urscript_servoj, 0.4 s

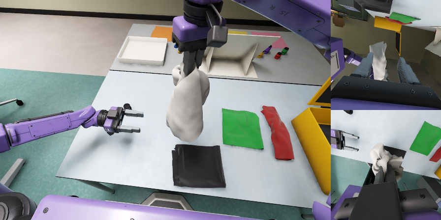R joints 122 21 94 87 -11 -133 95, 435 -28 435, 0 0 -100, 42 -91 0, 8. L joints 75 73 72 109 21 -64 -108, 413 143 179, 0 -100 -3, 100 0 0, 61. Torso joints 718. Base. Head 6 54. Camera 123 7 684, 58 6 -81, 10 -100 0
servoj([2.1210, 0.3671, 1.6325, 1.5253, -0.2003, -2.3159, 1.6603]) # right
rq_move(233) # right
servoj([1.3019, 1.2827, 1.2613, 1.9003, 0.3735, -1.1091, -1.8779]) # left
rq_move(90) # left
set_torso([0.718])
set_base([0.000, 0.000, 0.0000])
set_head([0.0997, 0.9502])

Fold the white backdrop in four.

servoj([2.0052, 0.3817, 1.6418, 1.5701, -0.3465, -2.2583, 1.6260]) # right
rq_move(242) # right
servoj([1.3029, 1.2835, 1.2616, 1.9008, 0.3733, -1.1099, -1.8762]) # left
set_base([0.000, 0.000, -0.0002])
set_head([0.0997, 0.9512])
